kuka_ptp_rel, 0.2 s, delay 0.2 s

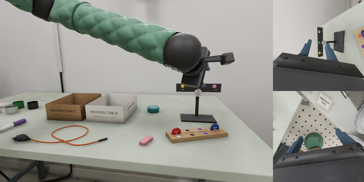R joints 48 52 -50 116 -111 104 -127, 681 -288 243, 0 0 -100, 0 -100 0, 110. L joints 77 26 -106 96 4 -80 13, 918 46 183, 91 20 -37, -37 0 -93, 46. Torso joints 766. Camera 385 -227 253, 64 74 -20, 75 -66 -3

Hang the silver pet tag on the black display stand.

L: PTP_REL {A1 0.07, A2 0.06, A3 0.10, A4 0.45, A5 0.07, A6 -0.39, A7 -0.09}
